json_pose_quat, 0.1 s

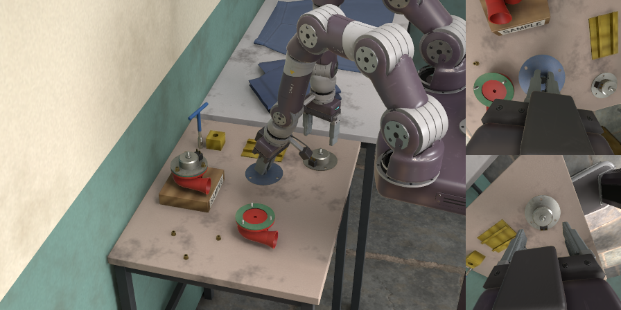R 366 -221 94, -1 0 -100, -96 27 1, 76. L 456 1 114, 33 -13 -93, -31 -95 3, 14. Base. Camera -92 1430 1269, 33 -74 -59, -92 -39 -3
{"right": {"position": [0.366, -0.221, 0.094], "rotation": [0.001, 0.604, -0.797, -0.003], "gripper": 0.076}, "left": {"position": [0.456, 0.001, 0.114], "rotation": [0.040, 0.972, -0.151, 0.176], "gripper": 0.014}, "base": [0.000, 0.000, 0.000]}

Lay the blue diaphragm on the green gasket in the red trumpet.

{"right": {"position": [0.367, -0.222, 0.093]}, "left": {"position": [0.425, 0.026, 0.114], "rotation": [0.009, 0.983, -0.047, 0.177], "gripper": 0.007}}
